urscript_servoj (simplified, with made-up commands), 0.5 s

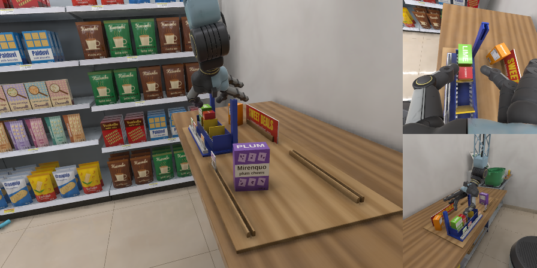R joints -20 77 -12 100 -52 -53 93, 715 271 945, 34 63 -70, 92 -36 12, 48, tips 0 -37 176, 30 124 158, 0 34 178, -30 123 158. Torso joints 877. Camera 303 -426 1126, 44 83 -36, 87 -49 -7
servoj([-0.3575, 1.3480, -0.2128, 1.7473, -0.9147, -0.9226, 1.6304])
rq_move(174)
set_thumb([0.000, -0.037, 0.176])
set_index([0.030, 0.124, 0.158])
set_middle([0.000, 0.034, 0.178])
set_ring([-0.030, 0.123, 0.158])
set_torso([0.877])

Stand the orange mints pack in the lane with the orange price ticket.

servoj([-0.5857, 1.3065, -0.2788, 1.8706, -0.2351, -0.9075, 1.2226])
set_index([0.030, 0.125, 0.157])
set_ring([-0.030, 0.124, 0.157])
set_torso([0.879])
